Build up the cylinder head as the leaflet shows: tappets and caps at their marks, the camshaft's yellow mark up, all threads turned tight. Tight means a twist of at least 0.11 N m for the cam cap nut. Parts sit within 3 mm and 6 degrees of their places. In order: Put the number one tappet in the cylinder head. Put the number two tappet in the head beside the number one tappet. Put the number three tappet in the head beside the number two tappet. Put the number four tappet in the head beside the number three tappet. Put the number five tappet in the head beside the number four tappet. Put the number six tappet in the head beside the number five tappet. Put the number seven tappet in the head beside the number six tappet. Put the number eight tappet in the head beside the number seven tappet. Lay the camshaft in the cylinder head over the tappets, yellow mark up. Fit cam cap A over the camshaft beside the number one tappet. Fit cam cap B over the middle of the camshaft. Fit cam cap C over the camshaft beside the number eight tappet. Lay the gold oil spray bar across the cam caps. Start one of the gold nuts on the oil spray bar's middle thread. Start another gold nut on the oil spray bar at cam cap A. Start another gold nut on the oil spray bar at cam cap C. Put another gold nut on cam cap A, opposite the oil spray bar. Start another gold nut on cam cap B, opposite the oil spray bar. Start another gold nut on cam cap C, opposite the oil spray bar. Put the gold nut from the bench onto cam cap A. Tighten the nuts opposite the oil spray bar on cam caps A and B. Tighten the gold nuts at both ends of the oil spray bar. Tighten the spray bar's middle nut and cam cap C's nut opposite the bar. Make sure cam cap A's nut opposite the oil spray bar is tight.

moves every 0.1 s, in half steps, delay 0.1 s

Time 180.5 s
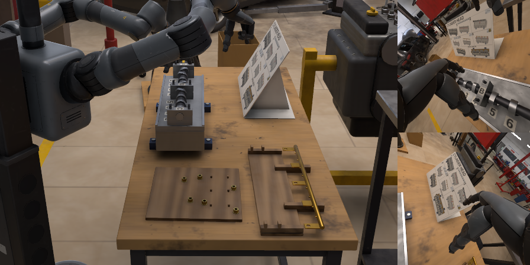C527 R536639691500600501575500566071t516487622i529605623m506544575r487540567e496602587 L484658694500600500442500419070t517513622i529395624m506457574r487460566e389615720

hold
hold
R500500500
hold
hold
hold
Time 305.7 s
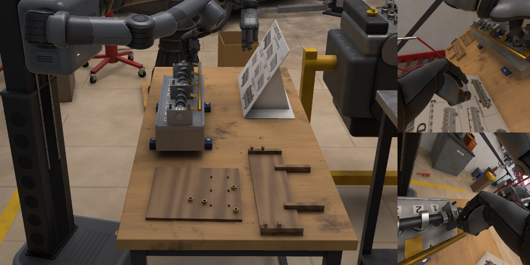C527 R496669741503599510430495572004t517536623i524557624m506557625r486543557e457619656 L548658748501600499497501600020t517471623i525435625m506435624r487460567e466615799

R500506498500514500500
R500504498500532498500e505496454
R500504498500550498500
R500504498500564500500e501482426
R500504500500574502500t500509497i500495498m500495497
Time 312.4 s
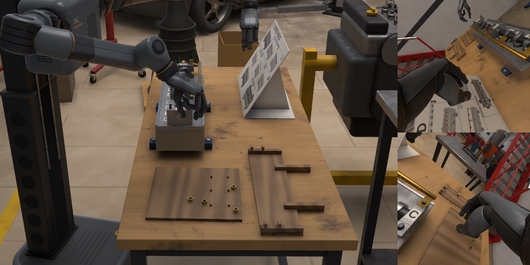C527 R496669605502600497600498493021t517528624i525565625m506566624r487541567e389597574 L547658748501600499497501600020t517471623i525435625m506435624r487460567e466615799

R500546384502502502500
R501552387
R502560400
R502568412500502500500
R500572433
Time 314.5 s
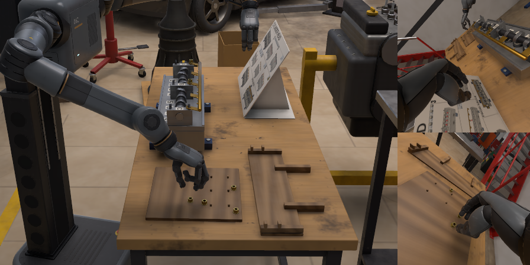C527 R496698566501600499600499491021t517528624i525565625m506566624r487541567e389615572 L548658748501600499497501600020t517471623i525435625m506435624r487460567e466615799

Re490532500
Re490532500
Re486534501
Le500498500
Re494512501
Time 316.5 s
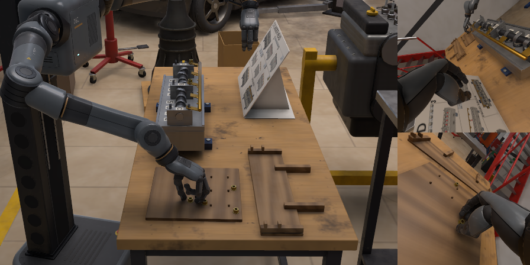C527 R497710566501600499600499491021t517528624i525565625m506566624r487541567e388631573 L547658748501600500497501600020t517471623i525435625m506435624r487460567e466615799

Rt500505500i499495500
R500504498t500505500i499494500m500495500
R500502500t500505500m500495500
Rt500508498i500496499m500497499r500500499
R502502502t502518493i499491496m500492496r500500497
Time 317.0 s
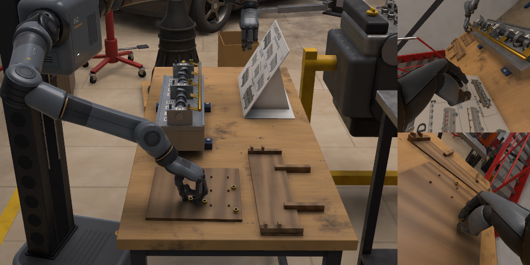C527 R497710566501600499600499491008t517534624i524558625m506559625r487541567e388631573 L547658748501600499497501600020t517471623i525435625m506435624r487460567e466615799

Rt503523491i499489496m500490495 L500500500
R500496500t502517494i499491497m500491496r500500497
R498474502500498500500t502516494r500500497
R500450510500492502500r500500497
R500434539498472502500t502514495r500500497
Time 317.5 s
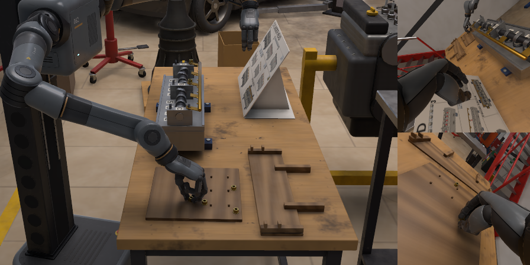C527 R497706567500600499600500492004t517538623i524557625m506559624r487541562e387627573 L547658748501600500497500600020t517471623i525435625m506435624r487460567e466615799

R500430567496450503500t502512496i499492497m500492496r500500497
R499430582497434505500
R498434588497426505500t501511496i499493497r500501497
R498440588496422503500m500493497
R495444587496420501500t501511497
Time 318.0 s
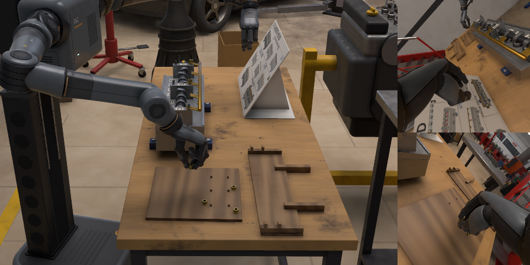C527 R496688586499600495590503544004t517537623i524557624m506558624r487541558e390620572 L547658748501600500497501600020t517471623i525435625m506435624r487460567e466615799

R495446585498420498500t502512496r500501499 L500500498
R497448584502420498500
R497450584504420497500e555508511 L500500500
R497450586505420495500e558512515
R498450590507420496500e563518520
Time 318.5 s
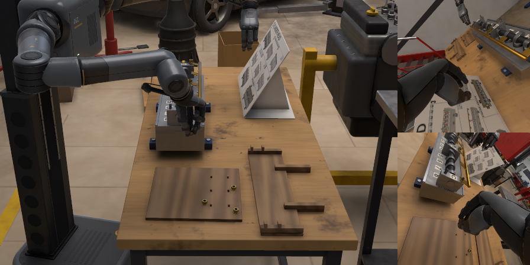C527 R496674609506600495536503593004t517537623i524556624m506558624r486542557e402622575 L547658748501600500497500600020t517471623i525435625m506435624r487460567e466615799

R497450593507424496500e573516526
R498456590508434498500e574510530 L500500502
R500466580508446500500
R498482562506460501500
R497496544504476499500 L500500498
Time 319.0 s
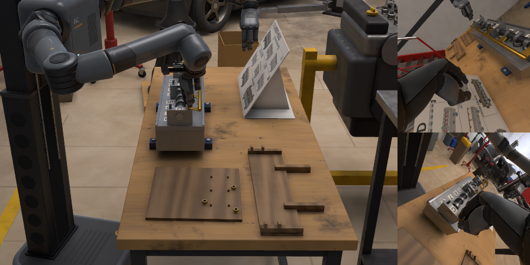C527 R495663633508599506475496597004t517537623i524556624m506558624r486542557e419625582 L548658748501600500497501600020t517471623i525435625m506435624r487460567e466615799

R498500521502488500500
R499500506
hold
hold
R498510498
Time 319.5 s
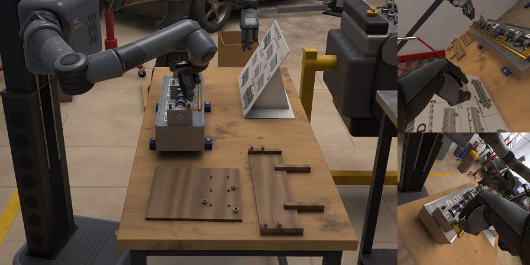C527 R495663637507599508467495594004t517537623i524556624m506558624r486542557e421626583 L548658748501600500497501600020t517471623i525435625m506435624r487460567e466615799

R496518499500502502500
R496518499
R498514500500500500500 L498498500
R500512500
R500510500
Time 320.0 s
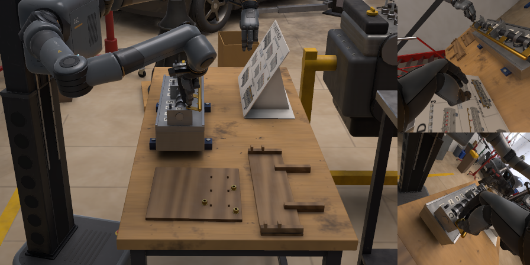C527 R495667637507599508467495594004t517537623i524556624m506558624r486542557e420628583 L547658748501600500497500600020t517471623i525435625m506435624r487460567e466615799

R500508500
hold
hold
Ri500494498m500492496
hold
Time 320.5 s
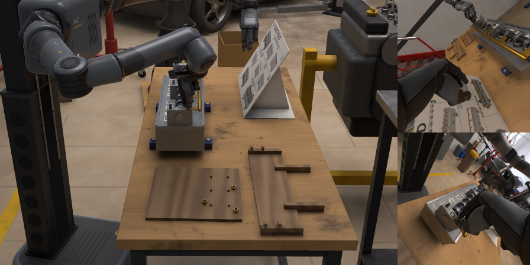C527 R495669637507599508467495594004t517537623i524556624m506558624r486542557e420628583 L547658748501600500497500600020t517471623i525435625m506435624r487460567e466615799

R500502502
R500504502 L500500500
R500506502500506500500
R500506502500514500500
R498506502500530500500
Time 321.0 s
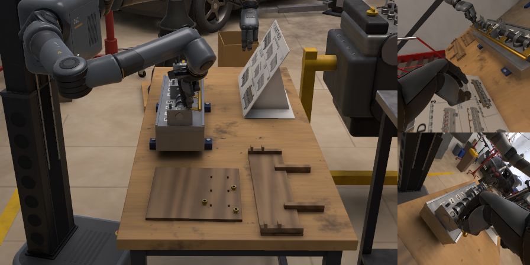C527 R495669637507599508472495596004t517536623i524556624m506558624r486542557e419628582 L547658748501600500497500600020t517471623i525435625m506435624r487460567e466615799

R498506502500550500500
R498506502500574500500e434480467
R498506502500592500500t502514495
R498506502500592500500
R500506502500584500500
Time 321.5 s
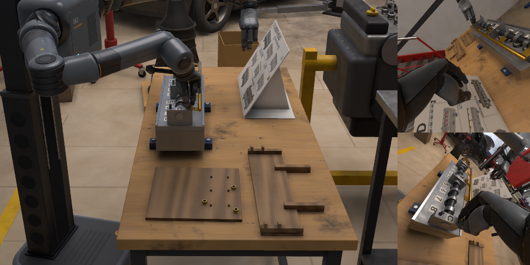C527 R494669637511599501539495592004t517536623i524556624m506558624r486542557e403623575 L547658748501600499497501600020t517471623i525435625m506435624r487460567e466615799

R500506502500574500500t502514495m500491496
R500504502502566500500
R500504502502560500500t502515495 L502500498
R500504502500558500500 L502500498
R500504502500562500500
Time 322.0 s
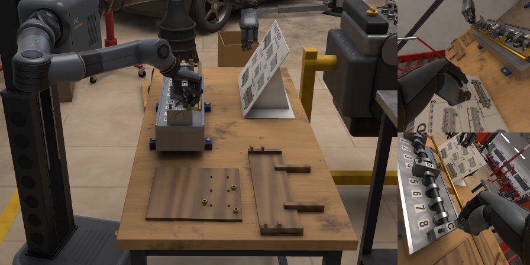C527 R494669638510599495585494553004t516537623i524556624m506558624r486542557e397621573 L547658748501600499497501600020t517471623i525435625m506435624r487460567e466615799

R500504502500566500500
R502504502500574500500t503514495
R502504502500584502500
R504504501500596502500e577548535
R504504501498596500500t502513496
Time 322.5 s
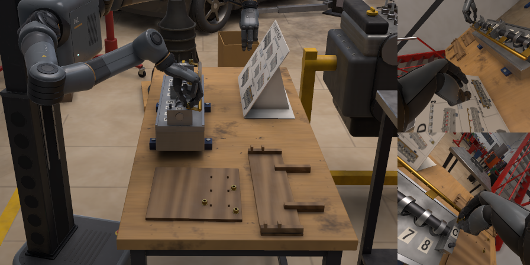C527 R495669638504599490598495482004t517537623i524556624m506558624r486542557e408633578 L547658748501600500497500600020t517471623i525435625m506435624r487460567e466615799

R502498502498562500500
R500494500
R500494498500504500500
hold
Rt502512496i500496499m500493496
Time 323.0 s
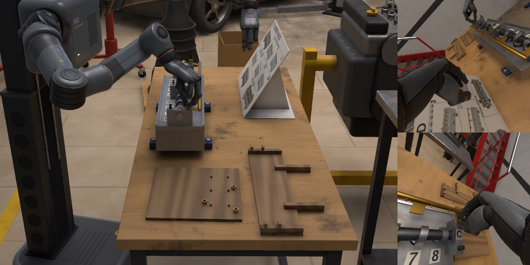C527 R495669638501599489590494456004t517536623i524556624m506557624r486542557e416636583 L548658748501600500497500600020t517471623i525435625m506435624r487460567e466615799

hold
Rt501508498i500497499m500495498
Rt500503499i500499499m500499499
Rt500499500i500500499m500501501
Ri500501500m500502500
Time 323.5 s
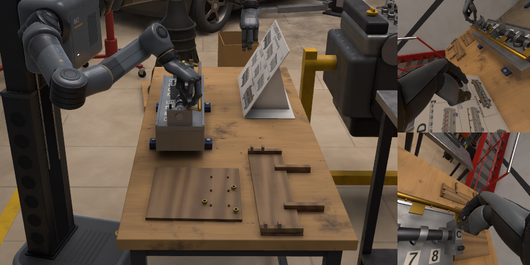C527 R495669638501599489590494456006t517535624i524557624m506558624r486542557e416636583 L548658748501600499497501600020t517471623i525435625m506435624r487460567e466615799

Rt500499500i500502500m500502500
Rt500499499i500502500m500503499
R498500500t500495500i501506500m500506500r500499502
Rt500494500i501508501r500499505
R500500502i501506500m500504501r500499505 L500500502
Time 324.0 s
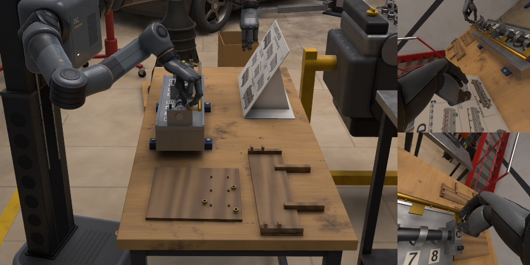C527 R495668638501599489590494456017t517530623i525563624m506564624r487542559e416636583 L548658748501600500497501600020t517471623i525435625m506435624r487460567e466615799

Rt500498500i500502500r500499506
Rr500499505
Rr500499504
R500496498
R500480492500502500500r500500501
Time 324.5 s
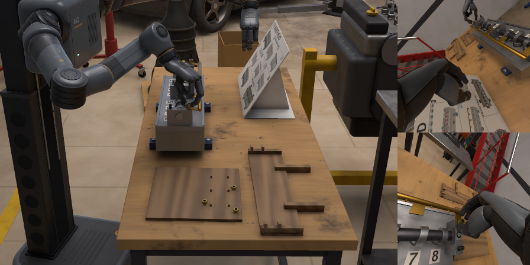C527 R495668638501599489590494456021t517528623i525565624m506565624r487540566e416636583 L548658748501600499497501600020t517471623i525435625m506435624r487460567e466615799

R502466481500506500500
R508486449502518500500
R513518416502532500500
R517544392504544501500e469502486
R519554382504552499500e473504489 L499500496
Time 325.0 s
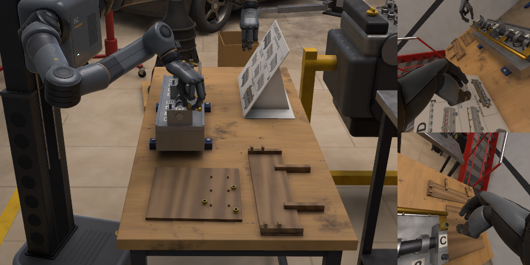C527 R498669621499600491578495437021t517528623i525565624m506565624r487540566e411634580 L548658748501600499497501600020t517471623i525435625m506435624r487460567e466615799

R519558382504558499500e485512497 L500500498
R517558384504564497500e495518503
R517560386504564497500
R520560388504562497500
R518562390504558497500
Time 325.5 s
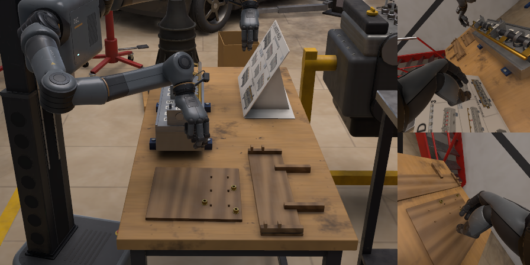C527 R502685590497600498530499405021t517528623i525565624m506565624r487540566e410639581 L547658748501600499497501600020t517471623i525435625m506435624r487460567e466615799

R515560397501554496500 L500500500
R512552408501544496500
R511540424499532496500e521508514
R511530443500522498500e521502512
R510524461500514498500e517502511
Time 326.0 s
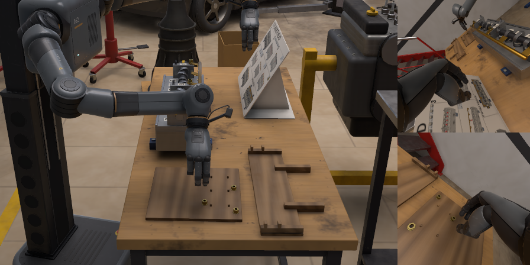C527 R505697566499600500493500400021t517528623i525565624m506565624r487540566e416643585 L548658748501600500497500600020t517471623i525435625m506435624r487460567e466615799

R504512481
R501504496
hold
hold
hold
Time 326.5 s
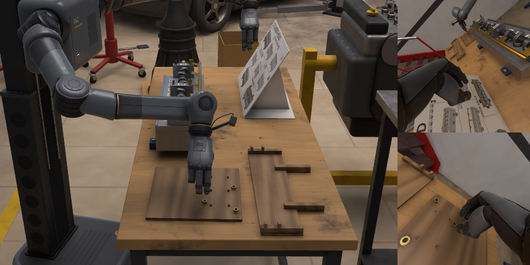C527 R506699564500600500491500400021t517528623i525565624m506565624r487540566e417643586 L547658748501600500497501600020t517471623i525435625m506435624r487460567e466615799

hold
R502516498500482498500
R504530497500466498500
R502538498500474500500
R500536498
R500532500
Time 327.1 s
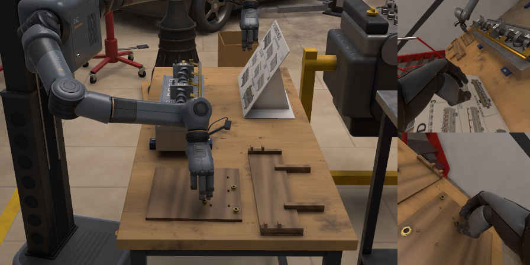C527 R506706563500600500508500400021t517528623i525565624m506565624r487540566e414645585 L547658748501600500497501600020t517471623i525435625m506435624r487460567e466615799

R502522500
R502510502
R500502502
hold
hold
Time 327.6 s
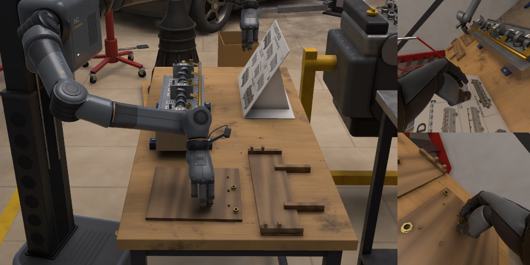C527 R507710563500600500508500400021t517528623i525565624m506565624r487540566e414647586 L548658748501600500497501600020t517471623i525435625m506435624r487460567e466615799

R500502500t500502500i500498500m500497500
Rt500505500i500496500m500495500
R500504500i500501500m500495500
Rt500504500m500495500
Rt500504500m500496500
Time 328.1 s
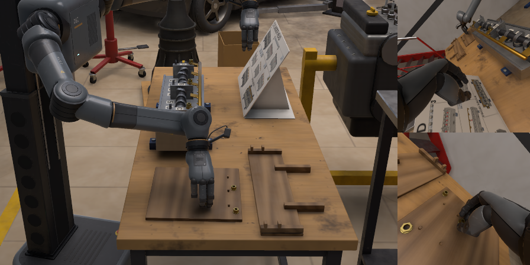C527 R507710563500600500507500400014t517532623i525565624m506560625r487540566e414647586 L547658748501600499497501600020t517471623i525435625m506435624r487460567e466615799

Rt500504500 L500500500
Rt501505498i500497499m500498498
Rt501505498r500500499
R500498500t501505498i500495499m500497499r500500498
R502476502500498500500m500498500
